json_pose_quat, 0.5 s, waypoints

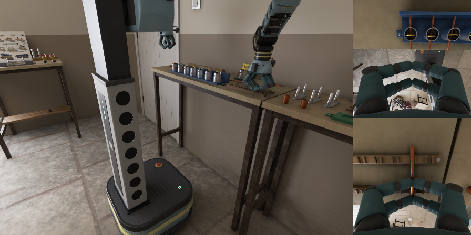R 384 -338 827, 0 0 -100, 0 -100 0, 0, tips 19 -6 108, 19 7 108, -19 7 108, -19 -6 108. L 325 265 960, 0 0 -100, 0 -100 0, 0, tips 19 6 108, 19 -7 109, -19 -7 108, -19 6 108. Base. Camera -314 -755 1063, 51 74 -43, 82 -57 -1
{"right": {"position": [0.384, -0.338, 0.827], "rotation": [0.002, -1.000, 0.001, 0.001], "gripper": 0.000, "thumb": [0.019, -0.006, 0.108], "index": [0.019, 0.007, 0.108], "middle": [-0.019, 0.007, 0.108], "ring": [-0.019, -0.006, 0.108]}, "left": {"position": [0.325, 0.265, 0.960], "rotation": [0.001, -1.000, 0.002, 0.000], "gripper": 0.000, "thumb": [0.019, 0.006, 0.108], "index": [0.019, -0.007, 0.109], "middle": [-0.019, -0.007, 0.108], "ring": [-0.019, 0.006, 0.108]}, "base": [0.000, 0.000, 0.000]}

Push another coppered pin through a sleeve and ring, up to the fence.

{"right": {"position": [0.327, -0.271, 0.867], "rotation": [0.001, -1.000, -0.003, 0.002], "thumb": [0.019, 0.000, 0.104], "index": [0.019, -0.003, 0.099], "middle": [-0.019, -0.003, 0.100], "ring": [-0.019, 0.003, 0.100]}, "left": {"rotation": [0.000, -1.000, 0.001, -0.002], "thumb": [0.019, 0.004, 0.108], "index": [0.019, -0.006, 0.108], "middle": [-0.019, -0.006, 0.108], "ring": [-0.019, 0.005, 0.107]}}
